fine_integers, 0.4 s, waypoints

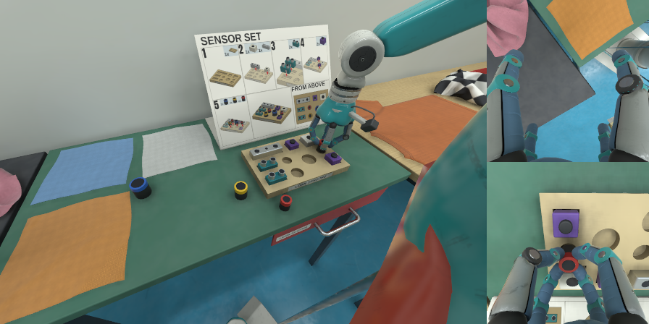R 287 -484 830, 1 0 -100, 90 43 1, 18, tips 0 -15 123, 16 0 123, 0 17 123, -15 0 123. L 459 234 1051, 0 -1 -100, -21 -98 1, 126, tips 0 73 123, 73 0 123, 0 -73 123, -73 0 123. Base. Head -42 44. Camera 137 -55 1142, 53 -48 -70, -67 -74 0
28672,-48414,83021,16697,26490,64,1808,0,-1498,12322,1631,0,12263,0,1651,12301,-1549,0,12274,45858,23354,105055,31180,-3277,53,12610,0,7272,12312,7278,0,12309,0,-7278,12309,-7280,0,12308,0,0,0,-7345,7684

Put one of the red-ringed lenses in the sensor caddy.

28713,-48410,82267,16696,26485,67,311,0,-264,11723,120,0,11468,0,-29,11496,-17,0,11431,45859,23355,105051,31179,-3277,50,12610,0,7273,12312,7278,0,12309,0,-7278,12309,-7280,0,12308,-22,0,0,-7324,7682
